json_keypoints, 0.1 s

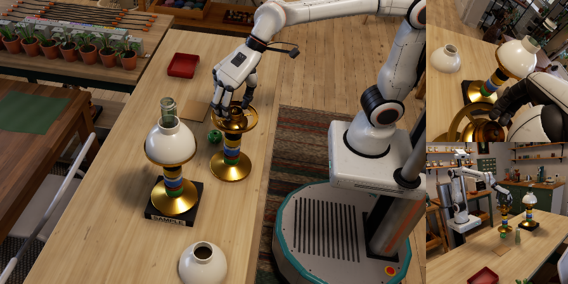R 541 193 268, 0 -1 -100, 67 75 -1, 53, tips 21 29 177, 33 104 178, 9 104 178, -14 57 94, -30 55 84. Base. Camera 459 1119 1052, 11 -70 -71, -98 -18 2
{"arm": {"points": [541.1, 193.9, 388.3, 516.5, 165.1, 268.7, 565.3, 220.0, 268.0], "thumb": [21.2, 29.3, 176.6], "index": [33.5, 103.8, 178.4], "middle": [9.4, 104.3, 178.4], "ring": [-13.8, 56.7, 94.1], "little": [-30.3, 55.2, 84.2]}, "base": [0.0, 0.0, 0.000]}

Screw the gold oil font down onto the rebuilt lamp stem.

{"arm": {"points": [543.4, 193.2, 388.2, 526.2, 159.6, 268.5, 558.3, 225.6, 267.8], "thumb": [21.3, 29.2, 176.6], "index": [34.2, 104.2, 178.4], "ring": [-13.8, 56.7, 94.2], "little": [-30.0, 55.2, 84.3]}}
